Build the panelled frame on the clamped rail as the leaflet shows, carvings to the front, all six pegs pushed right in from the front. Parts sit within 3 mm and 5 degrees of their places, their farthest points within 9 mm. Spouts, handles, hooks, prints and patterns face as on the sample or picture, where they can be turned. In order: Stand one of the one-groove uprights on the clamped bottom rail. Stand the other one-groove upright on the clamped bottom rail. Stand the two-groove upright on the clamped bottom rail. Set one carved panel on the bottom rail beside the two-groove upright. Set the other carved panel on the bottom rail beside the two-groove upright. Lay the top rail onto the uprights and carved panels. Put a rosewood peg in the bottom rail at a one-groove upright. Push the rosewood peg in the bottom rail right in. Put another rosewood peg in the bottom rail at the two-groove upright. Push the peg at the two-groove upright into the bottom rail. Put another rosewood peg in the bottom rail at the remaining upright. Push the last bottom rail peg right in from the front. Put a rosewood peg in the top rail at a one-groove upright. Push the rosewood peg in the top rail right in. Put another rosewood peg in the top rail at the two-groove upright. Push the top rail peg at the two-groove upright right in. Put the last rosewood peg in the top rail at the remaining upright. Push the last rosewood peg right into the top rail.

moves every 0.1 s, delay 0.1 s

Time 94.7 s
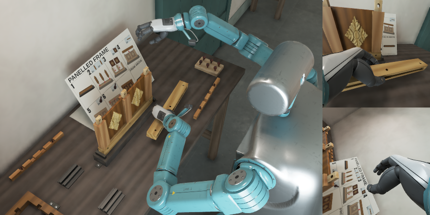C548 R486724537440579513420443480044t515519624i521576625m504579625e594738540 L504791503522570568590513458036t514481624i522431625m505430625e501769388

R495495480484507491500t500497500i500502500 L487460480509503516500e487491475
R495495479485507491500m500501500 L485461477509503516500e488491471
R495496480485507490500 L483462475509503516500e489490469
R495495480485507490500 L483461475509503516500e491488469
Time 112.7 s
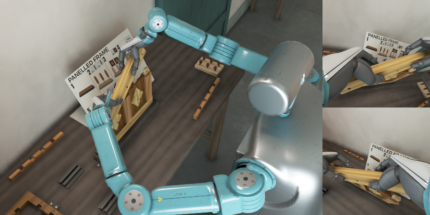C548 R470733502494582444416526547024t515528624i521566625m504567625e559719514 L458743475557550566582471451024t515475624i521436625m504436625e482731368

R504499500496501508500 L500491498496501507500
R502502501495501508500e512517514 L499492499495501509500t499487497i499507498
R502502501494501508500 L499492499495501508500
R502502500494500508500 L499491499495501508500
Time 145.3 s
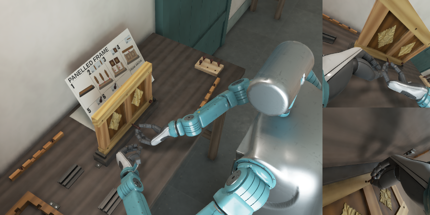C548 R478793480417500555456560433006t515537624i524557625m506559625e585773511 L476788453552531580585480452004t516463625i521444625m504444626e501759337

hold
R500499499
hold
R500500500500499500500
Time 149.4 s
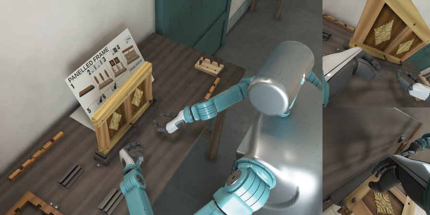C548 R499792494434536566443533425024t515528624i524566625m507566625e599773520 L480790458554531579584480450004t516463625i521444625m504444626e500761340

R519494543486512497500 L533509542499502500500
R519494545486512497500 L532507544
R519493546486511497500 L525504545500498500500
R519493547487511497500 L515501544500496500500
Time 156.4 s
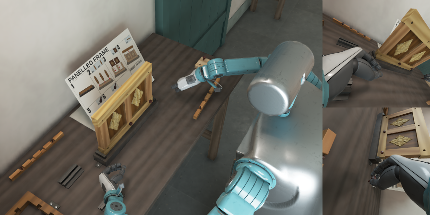C548 R520793534472579555410498457007t515536624i523557625m506558625e624760536 L460789430549530582587481455004t516463625i521444625m504444625e508760328

R476509452516490503500 L491497484499502500500
R476508452516490503500e470520479 L496499494
R476507452516490503500 L499500499
R475506452517490503500
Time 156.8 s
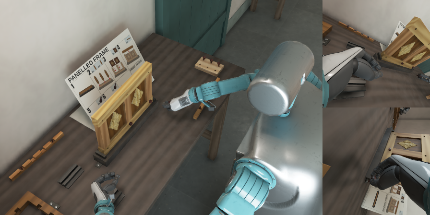C548 R509796514460562567417507445007t515536624i523557625m506558625e611771527 L456788422552531580586480452004t516463625i521444625m504444625e508758327

R476505452517490502500
R476504451516490502500
R476503451516490502500
R476502451516490502500
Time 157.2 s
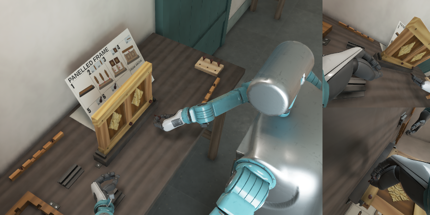C548 R498797494448543574425519436007t515536624i523557625m506558625e598777516 L456788422552531580586480452004t516463625i521444625m504444625e508758327

R476501451516490502500
R476500451515490502500e468497471
R475499452515489501500t500511497i499495498m500493497
R474497453516489500500t500513496i499494498
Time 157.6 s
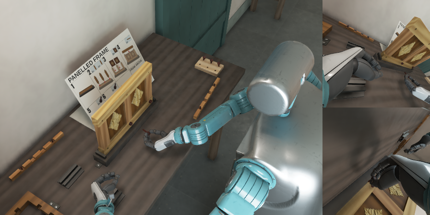C548 R487797473437524573434533432007t515536624i523557625m506558625e584778503 L456788422552531580586480452004t516463625i521444625m504444625e508758327

R472497454515489500500i499494497m500492496e466484471
R470497456515489500500e464477474
R467496466514488499500e468476476
R464496478513488498500e475478480
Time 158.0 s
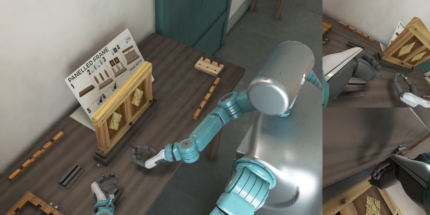C548 R474795454425508566445548432006t515536624i524557625m506558625e570772490 L456788422552531580586480452004t516463625i521444625m504444625e508758327

R466497491510490499500e481481486
R473499502506493499500
R482500507
Rt500511496i499496499m499493497
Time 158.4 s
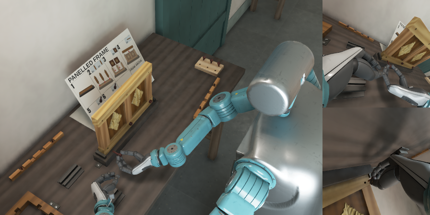C548 R460794448417499556455560434006t515536624i524557624m506558625e561764484 L456788422552531580586480452004t516463625i521444625m504444625e508758327

Rt500508497i499497499m500494497
hold
hold
R500500500
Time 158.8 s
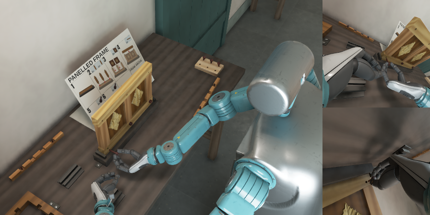C548 R458794449417500555456560433007t515536624i523557625m506558625e560763484 L456788422552531580586480452004t516463625i521444625m504444625e508758327

hold
R501499499
hold
hold
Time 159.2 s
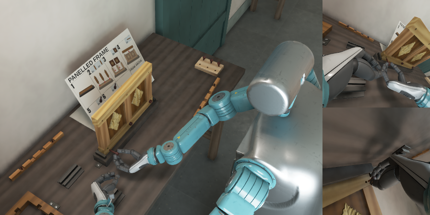C548 R458793449417500555456560433007t515535624i523557625m507558625e560763484 L456788422552531580586480452004t516463625i521444625m504444625e508758327

hold
R497501503501501500500
R495501505501502500500
R494500505
R495500504
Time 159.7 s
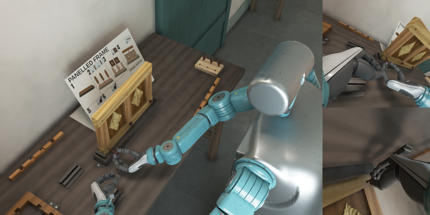C548 R457794450417499556455560434007t515535624i523557625m507558625e560763483 L456788422552531580586480452004t516463625i521444625m504444625e508758327

R496500503
R497500502
R498500502
R498500502t501511497m499494497
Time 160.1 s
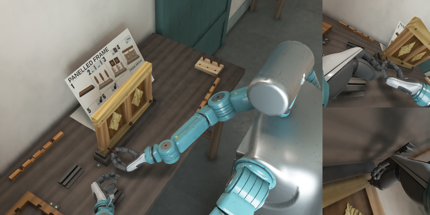C548 R456794451418500557455560434007t515535624i523557625m507558624e560762482 L456788422552531580586480452004t516463625i521444625m504444625e508758327

Rt501513496i500496499m499493497
R498500502t501514496i499495499m499492497
hold
hold
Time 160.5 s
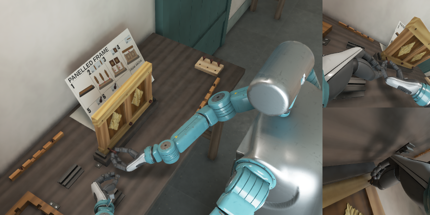C548 R456794451417500557455560434006t515536624i524557625m506558625e560762482 L456788422552531580586480452004t516463625i521444625m504444625e508758327

R499500502t501510497i499496499m500494498
R499500501t500503499i500499499m500498499
Rt500499500i500501500m500501500
R499500500t500499500i500501500
Rt500498500i500502500m500502500
R500500500t500498500i500502500m500502500
Rt500494500i500507500m500506500
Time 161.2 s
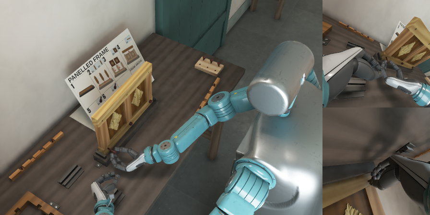C548 R455794451418499557455560435010t515534624i524559625m506560625e560762482 L456788422552531580586480452004t516463625i521444625m504444625e508758327

Ri500507500m500506500
hold
Rt500498500m501502500
R502500499
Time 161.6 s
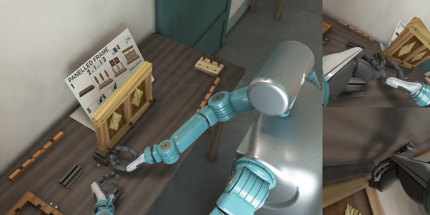C548 R455794451418499557455560435022t515529624i524566625m506566625e560762482 L456788422552531580586480452004t516463625i521444625m504444625e508758327

R509500495
R518500491499501499500
R528497495496504495500
R535493503493507491500 L500500502
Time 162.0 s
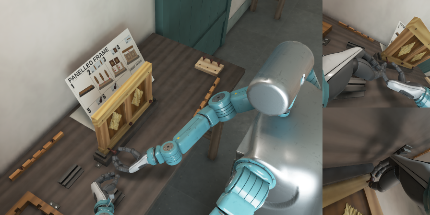C548 R459794449418500557455560434023t515528624i524566625m507567625e561763483 L456788422552531580586480452004t516463625i521444625m504444625e508758327

R537489517491510490500e507499529 L502499512499501500500
R537487529489511491500e508494537 L505499524
R536487538487512493500e513496539 L511499536498502500500
R535488541487513494500 L518501543
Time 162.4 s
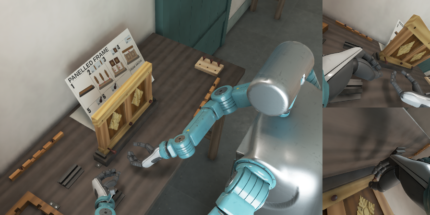C548 R475790455426518565454557432023t515528624i524566625m507567625e564764494 L457788427553531579585480451004t516463625i521444625m504444625e506759329

R533489543487513495500 L527505544e493503513
R532489544486513496500 L534510540500499501500
R531490545486513497500e530507529 L533512538501498501500
R531490545486513497500e531507527 L526512536
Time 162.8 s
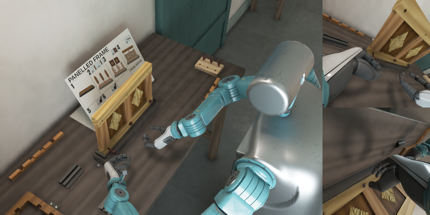C548 R490786473440537571446547431023t515528624i524566625m507567625e574765509 L468790444553533578585479451004t516463625i521444625m504444625e503760335

R531492546486514497500 L509508528501499500500
R531492546486513497500 L493504518
R530492545486513498500 L489501510
R530493545486513498500 L492499506
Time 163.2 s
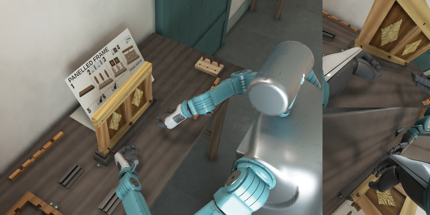C548 R504783492456554572435535433023t515528624i524566625m507567625e588767521 L473794456552532580586480452004t516463625i521444625m504444625e501764342

R531494545486513498500 L494498504
R531495545486513498500 L492496504
R530496546486513498500 L490497504m500497501
R529496546486513498500 L490498504m500496501
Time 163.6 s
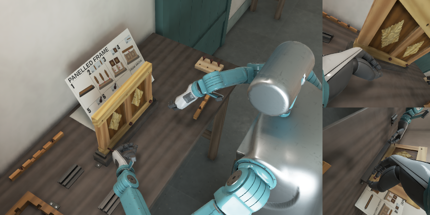C548 R518781510470569565424523440023t515528624i524566625m507567625e605764531 L471793458552531580586480453003t516463625i521444625m504446624e500764345

R530496546486512498500 L490498504m500495501
R530496546486512498500 L490498504
R530497547486513499500 Lm500495501
R530497547486513499500 Lm500495502
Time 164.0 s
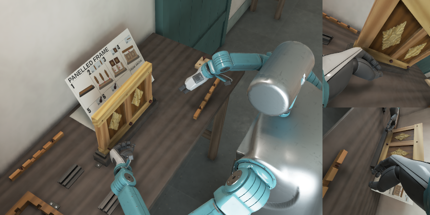C548 R532780529483583554414514451023t515528624i524566625m507567625e624756538 L469793460551531580586480453003t516463625i521444625m504446624e500765347

R531498547486512498500
R531498547486512498500 Lm500495502
R531499547486512499500
R531499547486512499500
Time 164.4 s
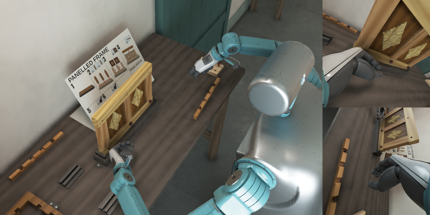C548 R546779548492592537406506465023t515528624i524566625m507567625e641745540 L468793460551531580586480453004t516463625i521444625m504444626e500765348

R530500548487512499500
R529501548487512499500 Lm500497500
R530504548487512499500
R529507547488513499500
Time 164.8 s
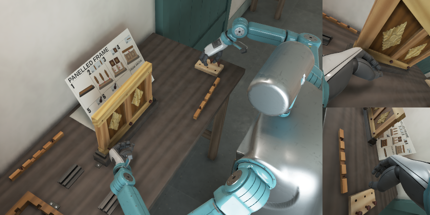C548 R559779567498598519402502481023t515528624i524566625m507567625e650737540 L468793460551531580586480453004t516463625i521444625m504443626e500765348

R527513544490513499500
R523518539491513500500
R514522525494510500500
R506521512498506500500
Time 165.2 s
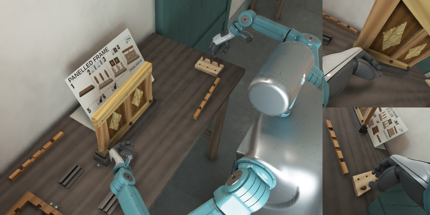C548 R571784585500600503400500500023t515528624i524566625m507567625e649738540 L468793460551531580586480453004t516463625i521444625m504443625e500765348

R501514503500502499500 L496498500
R500505501
hold
hold
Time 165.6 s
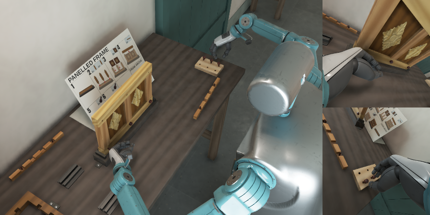C548 R573790588500600500400500505023t515528624i524566625m507567625e647741540 L468793460551531580586480453004t516463625i521444625m504443625e500765348

R499506498500501500500 L496498501m499498501
R500513497 L494498501
R500517497 L493498502
R499518499t500502500i500498500m500498500 L493498502m500498501
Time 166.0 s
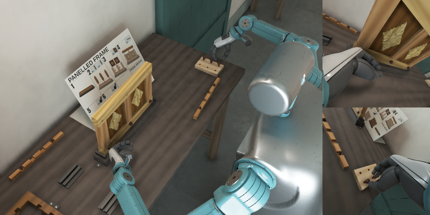C548 R573792587500600500400500506023t515528624i524566625m507567625e648741539 L468793460551531580586480453004t516463625i521444625m504444625e500765348

R499517500t500504500i500496500m500495500 L493498502
R500514500i500496500 L493498502
R500508500t500503500i500496500m500495500 L492498503m501497501
Rt500503500i500496500m500496500 L492498503
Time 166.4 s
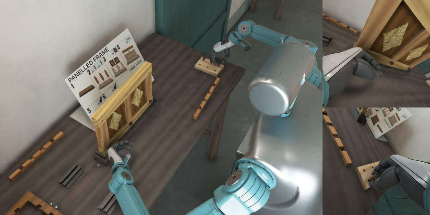C548 R573799587500600500400500506017t515531624i524563625m507563625e647744539 L467793461551531580586480453004t516463625i521444625m504445626e499765349

L493498502m501496500
Rt500500501i500499500m500499500 L493498502
Rt500506499i499497499m499497499
Rt501512496i499494498m499494497 Lm500493502
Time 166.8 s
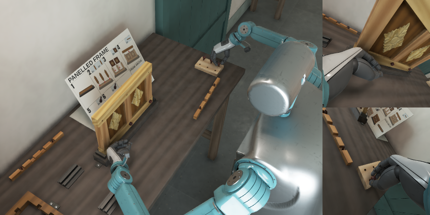C548 R573799587500600501400500506012t515533624i524560625m507559625e647745539 L466793462551531580586480453003t516463625i521444625m505446624e499766350

Rt501513496i499493498m499493497
Rt501509497i499494498m500495498 Lm499492502
Rt500507498i499495499 Lm499492502
Rt500506498i499496499m500496499 Lm499491502
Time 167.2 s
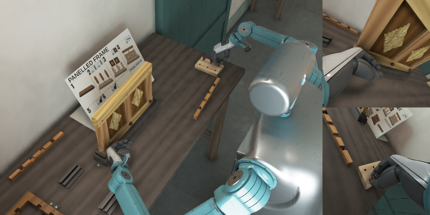C548 R573799587500600501400500506007t515536624i524558625m506558624e647745539 L466793462550531581586480454003t516463625i521444625m504446624e499766350

R498501502t500505498i499497499
R497501502t500504499i499498499m500497499 Lm500491503
Rt500504499m500498499
Rt500504499
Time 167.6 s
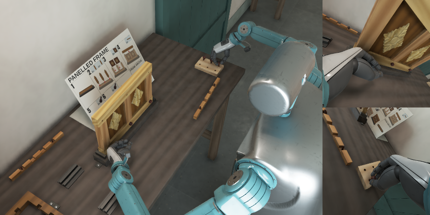C548 R573799587500600501400500506008t515535624i523558625m506557625e647745539 L466793462550532581587480454004t516463625i521444625m504444625e499766350

Rt500504499i500499500
hold
R499496501t500508498i500497499m500497499 L497498499
R499487501t501514496i499494498m500494498 L504499495
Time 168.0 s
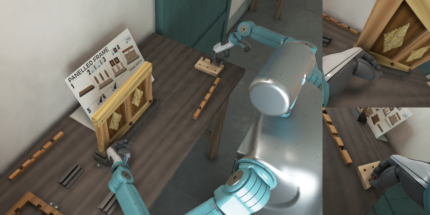C548 R573799587500600501400500506008t515534624i524558625m506557625e647745539 L466793462550532581587480454004t516463625i521444625m504443626e499766350

R498481500501499501500t501515495i499493498m500493497 L513499492
R499480498504497501500t501515495i498492497m500491496e507486502 L523498490500503501500m500500499
R499483497507494501500 L527489497501503503500m500505498
R495485494511492502500 L527476507501503505500m500506498
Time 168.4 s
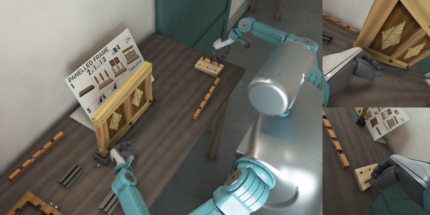C548 R573793587500600503400500504006t515536624i524557625m506558625e649741539 L471793459551532580586481453007t516463625i521444625m504437627e500765345

R491486489514490503500 L524465517501503505500
R488486485515489503500 L521460522502502504500
R484486481514488502500 L519459525502502504500m500501500
R481486479515488502500 L517459526501502505500
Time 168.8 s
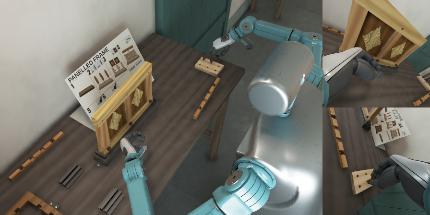C548 R569786584495598521401497490006t515536624i523557625m507557625e654734539 L481780465552534579585488449005t516463625i521444625m504443625e498761345

R479487477515489502500 L517459525501502505500
R478487474515489503500 L519460524501502505500e493500524
R476486472514488503500 L520461522502502505500e492498525
R475487470514488502500 L521463520502502504500e493498525
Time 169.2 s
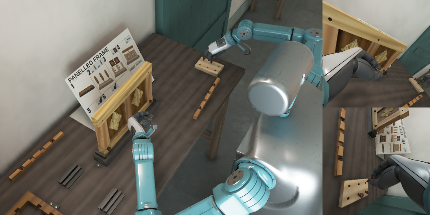C548 R560780575487590541404499473006t515536624i523557625m507557625e655731539 L489763475551536578585495447004t516463625i521444625m504443625e495762354

R473487469515489502500 L518470517501501503500
R473486468515489503500 L513477512501501503500
R472486467515488503500 L508486507
R472487466515488503500 L504494503
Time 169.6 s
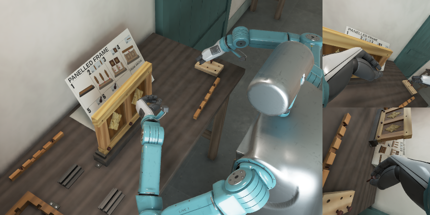C548 R548774563476579557410504457006t515536624i523557625m507557625e651737539 L496750482551538578584500445004t516463625i521444625m504443625e493762364

R472486466515488503500 L501499501
R472486466514489503500
R472486465515489502500
R472487465515489502500
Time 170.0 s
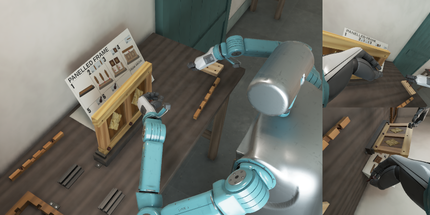C548 R536768549463564567418511444006t515536624i523557625m507557625e641748539 L497748483551538578583501445004t516463625i521444625m504443625e493761365

R473487466515488503500
R473487466515488503500
R474487466515489502500
R475488468515489502500
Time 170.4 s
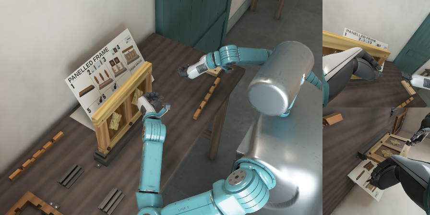C548 R523761534449547572428523435006t515536624i523557625m507557625e626755539 L497748483551538578583501445004t516463625i521444625m504443625e493761365

R476488470515488503500
R478489471515488503500
R479490473515489503500
R481491476515489502500
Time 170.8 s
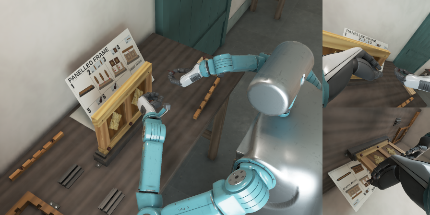C548 R512755521436529571438536430006t515536624i523557625m507557625e613758536 L497748483551538578583501445004t516463625i521444625m504443625e493761365

R483492480515489502500
R485494484515489503500
R488496488514489503500
R491497493514490502500t501514495i499493498m499491495
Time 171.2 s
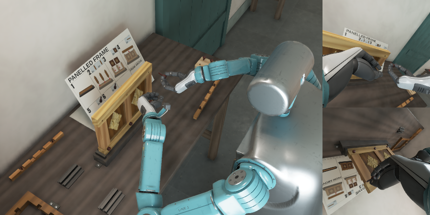C548 R504751512425511565448550431006t515536624i523557625m507557625e605758535 L497748483551538578583501445004t516463625i521444625m504443625e493761365

R492498498511492502500
R491500503507494501500
R493501505504497500500
R496500503
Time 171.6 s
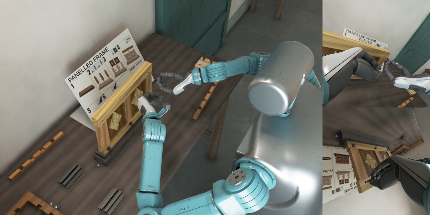C548 R500750511417499556455559434006t515536624i524557625m506557625e605756536 L497748483551538578583501445004t516463625i521444625m504443625e493762365

hold
hold
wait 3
R501500499
hold
